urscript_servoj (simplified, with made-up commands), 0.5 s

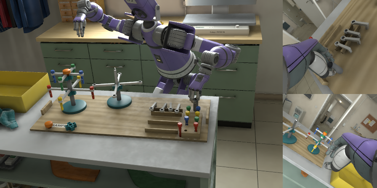R joints 150 111 -78 123 121 -72 -15, 348 -351 304, 31 21 -93, 76 53 37, 22, tips 15 29 124, 24 66 126, 6 65 126, -10 40 66. L joints 148 137 -104 133 80 -70 -2, 271 461 78, 0 0 -100, -100 -4 0, 19, tips 15 -26 124, 24 -61 126, 7 -61 126, -10 -40 66. Torso joints 383. Base. Camera 1455 1339 934, -60 -64 -48, -70 71 -9
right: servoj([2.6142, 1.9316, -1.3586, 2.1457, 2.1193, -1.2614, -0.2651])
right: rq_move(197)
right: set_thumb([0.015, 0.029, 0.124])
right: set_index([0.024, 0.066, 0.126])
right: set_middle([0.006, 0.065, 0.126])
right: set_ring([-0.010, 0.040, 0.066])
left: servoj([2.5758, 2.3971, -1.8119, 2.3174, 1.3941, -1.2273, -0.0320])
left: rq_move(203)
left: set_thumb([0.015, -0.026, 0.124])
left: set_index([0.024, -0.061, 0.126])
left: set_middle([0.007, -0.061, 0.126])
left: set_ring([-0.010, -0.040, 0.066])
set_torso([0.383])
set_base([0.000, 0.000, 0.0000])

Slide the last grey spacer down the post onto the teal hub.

right: set_middle([0.007, 0.065, 0.125])
right: set_ring([-0.010, 0.040, 0.065])
left: servoj([2.5640, 2.3469, -1.7402, 2.3206, 1.4414, -1.2688, 0.0066])
left: rq_move(249)
left: set_thumb([0.015, -0.041, 0.121])
left: set_index([0.023, -0.052, 0.124])
left: set_middle([0.006, -0.058, 0.123])
left: set_ring([-0.010, -0.040, 0.061])
set_base([0.000, 0.000, 0.0004])
